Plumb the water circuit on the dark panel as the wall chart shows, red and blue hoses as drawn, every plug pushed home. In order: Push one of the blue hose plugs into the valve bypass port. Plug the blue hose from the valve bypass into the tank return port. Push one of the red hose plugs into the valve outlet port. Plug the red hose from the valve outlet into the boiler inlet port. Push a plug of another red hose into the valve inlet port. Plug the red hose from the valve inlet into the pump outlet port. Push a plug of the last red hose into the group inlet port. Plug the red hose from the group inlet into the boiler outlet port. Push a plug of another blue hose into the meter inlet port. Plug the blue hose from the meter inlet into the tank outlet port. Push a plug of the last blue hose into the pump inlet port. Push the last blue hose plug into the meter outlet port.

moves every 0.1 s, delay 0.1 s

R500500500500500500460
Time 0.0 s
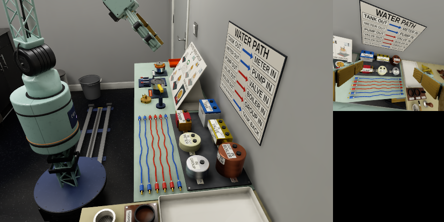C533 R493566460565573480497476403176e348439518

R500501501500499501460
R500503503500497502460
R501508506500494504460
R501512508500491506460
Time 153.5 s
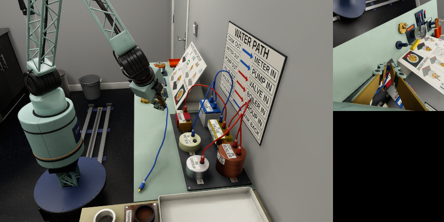C533 R494643482527584547544445571013e401487484

R519493493488491488500
R520494492488491488500
R519493492487491488500
R520493492487491489500
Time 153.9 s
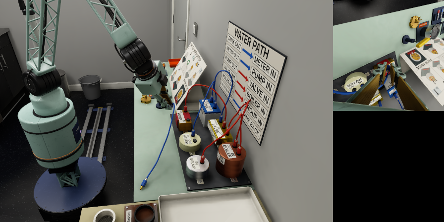C533 R502640479535586537524453585013e398485488

R520494493486490490500
R521496493486490490500
R522497494487490490500
R523497494487490491500
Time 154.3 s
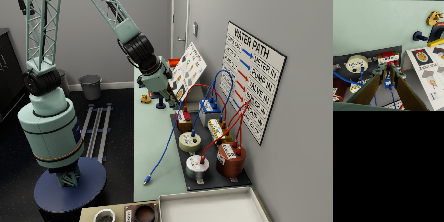C533 R510637476543586526504469595013e397483492

R521501495486490492500
R518504497485489493500
R513509498486490494500
R508511499488491496500
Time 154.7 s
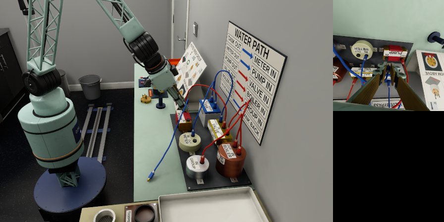C533 R519638474548586517485489598013e400484494

R504511499491493498500
R502510500494495499500
R500506500497497500500
R500502500499499500500
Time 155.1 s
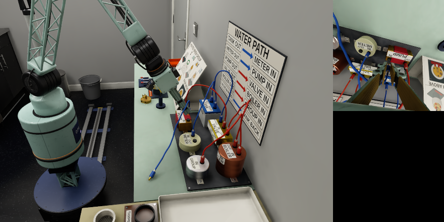C533 R521643473549586511476501597013e403485496

hold
R500500500
hold
hold
R500502500
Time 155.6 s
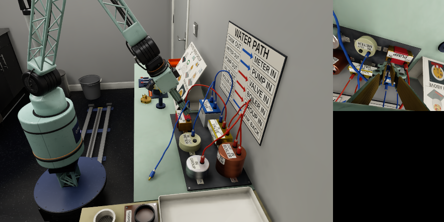C533 R521643473549586511475502597013e403485496

R500504500
R500506500
R499506500499500500500
R499506500
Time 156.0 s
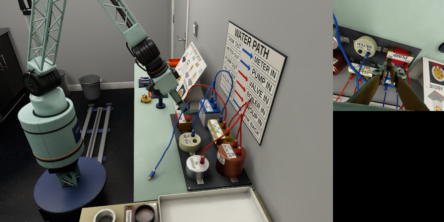C533 R521644473549586511475502597013e404486495

R500506500
R500506500
R500506500500499500500
R500506500
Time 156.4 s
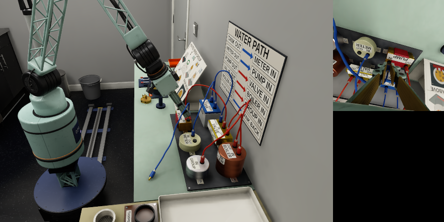C533 R521647473549586510475503597013e405487495

R500506500
R500505500
R499505500
R500506500
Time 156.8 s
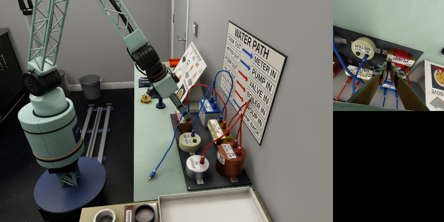C533 R521649473549586511474503597013e407488494

R500507500
R500508500
R500508500
R500510500
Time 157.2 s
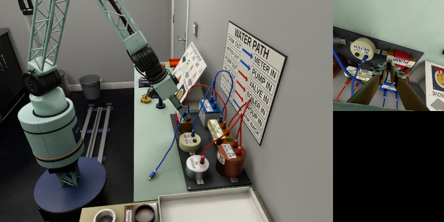C533 R521651473550586511474503597013e408488493

R500511500
R500512500
R500512500
R500514500
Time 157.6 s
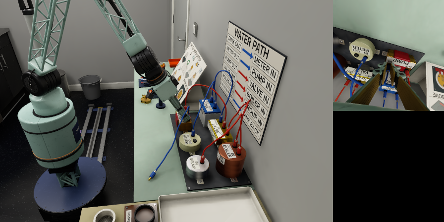C533 R521652473551585511475503597014e409489493

R500514500
R500500500500500500500
R500500500499500501500
hold
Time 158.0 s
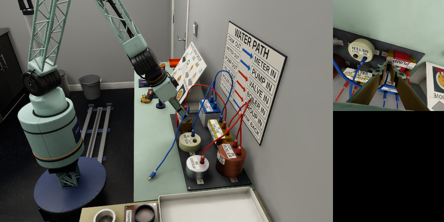C533 R521653473551585512475502597013e409489492

hold
hold
hold
R500501500500500501510
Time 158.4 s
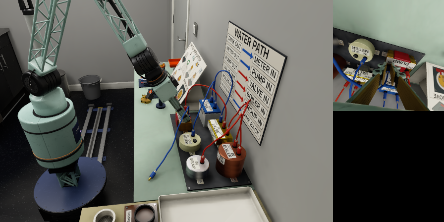C533 R521653473550586511475502597013e409489493

hold
hold
hold
hold
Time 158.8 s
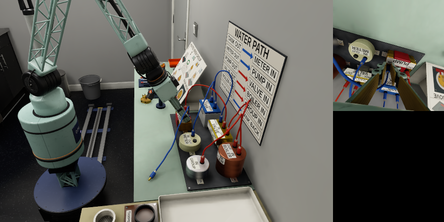C533 R521653473550586511475502597022e410489493

hold
hold
hold
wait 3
R499498500
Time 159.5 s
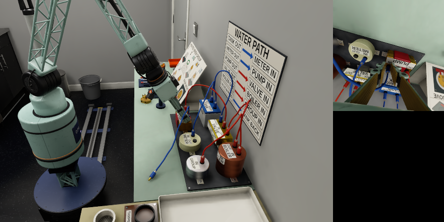C533 R521653473550586511475502597023e410489493

R497494499
R493487498499500500500
R489482497499499500500
R483476494497498500500
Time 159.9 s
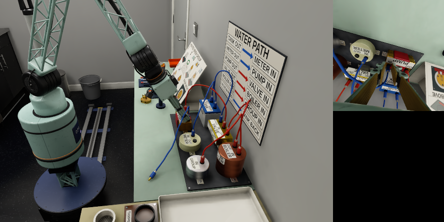C533 R519651473550586511475503597024e407488494

R478474488494497501500
R473473481491495502500
R470476473489493504500
R469482465488492505500
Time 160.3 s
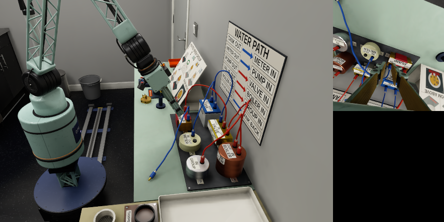C533 R510640468549587506470510595024e394481497

R471487458487492507500
R474495453488492510500
R476501451488493512500
R479508450489493514500
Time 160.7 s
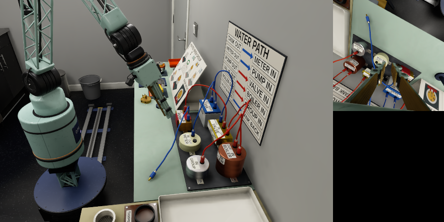C533 R498633452541591497457523587024e385478496

R482510452489494516500
R486512452489494518500
R489514456489495518500
R492515460489495518500
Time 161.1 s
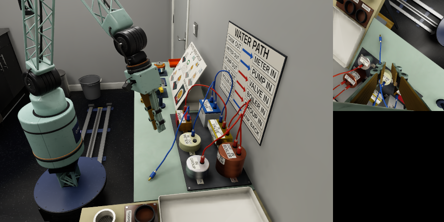C533 R490637431523597488443523579024e392482489

R494515463489496518500
R495515466489496518500
R497515468489496518500
R499515471488497518500
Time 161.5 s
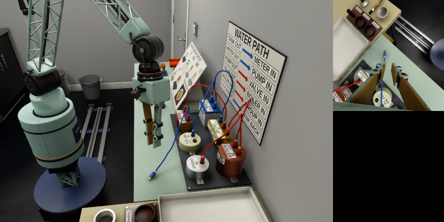C533 R487643415500597477432517572024e405489483

R501515473488497518500
R502516479488497518500
R502518483488497517500
R502517490489496516500
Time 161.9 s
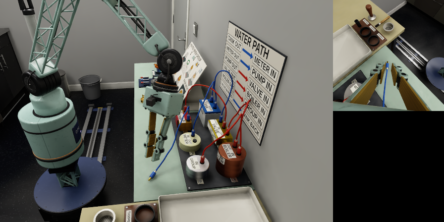C533 R486649404478591464426508566024e422501478

R502515494491496514500
R502512498493497510500
R501508500495499506500
R499503501497499503500
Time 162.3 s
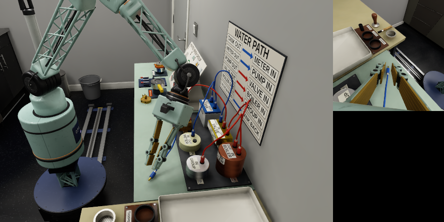C533 R487655401463580453422501562024e435511478

R500502500
R500501500
hold
R500501500
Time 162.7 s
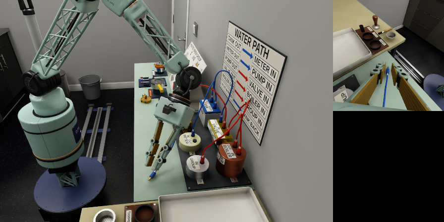C533 R487656401462578450421501562024e437513479

R500506501499499501500
R500512501497498502500
R501516501496498503500
R501517501496498503500
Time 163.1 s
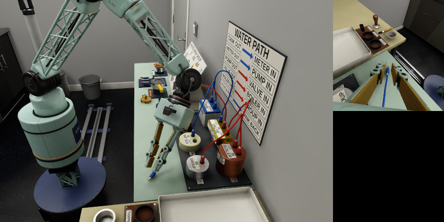C533 R487658401461576448420501560024e439514479

R500516501
R499513501
R500509500
R501506500
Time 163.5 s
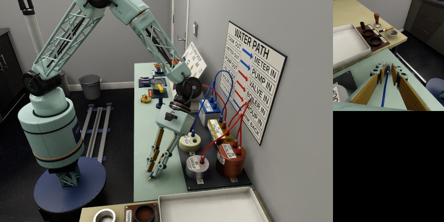C533 R487665402460573445419500559024e444519479

R500503500
hold
R500500500
hold
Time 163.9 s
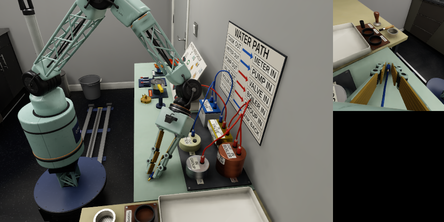C533 R487667402460573445419501559024e445520479

R500500500500500500476
R500500500
hold
hold
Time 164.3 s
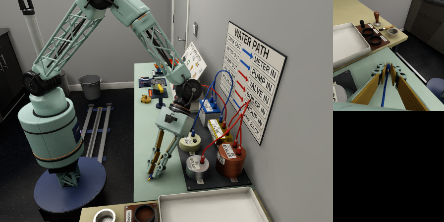C533 R487667401460574445419501559013e445520479

hold
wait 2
R500497500
R500493500
R501488501501500499500
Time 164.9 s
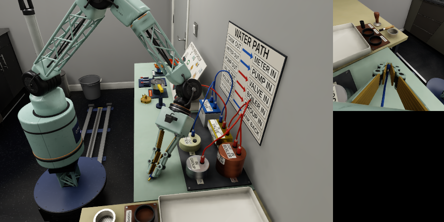C533 R487666401460573445419501559013e445519479

R502485502502501498500
R503483503504501495500
R505485505506501492500
R507488508509502489500
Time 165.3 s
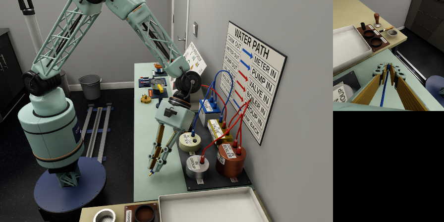C533 R488660403464577448420502560013e440515480

R510491511511502487500
R512491512511502485500
R513491513511502484500
R514491513511502484500
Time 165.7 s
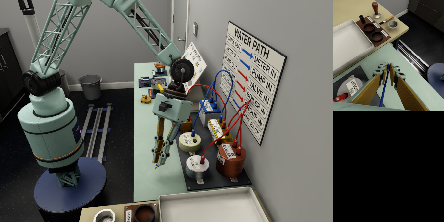C533 R493655407478589460423509563013e430506480

R515491514511502484500
R516491515511503484500
R517490516511503484500
R519489517511504484500
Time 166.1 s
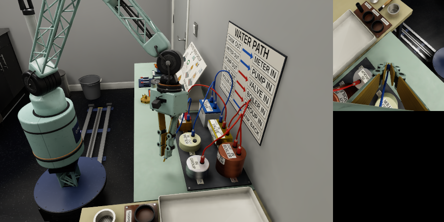C533 R499652413497596473428516567013e420499480

R520488518511504484500
R521489519511504484500
R522488521511505484500
R524488523512506485500
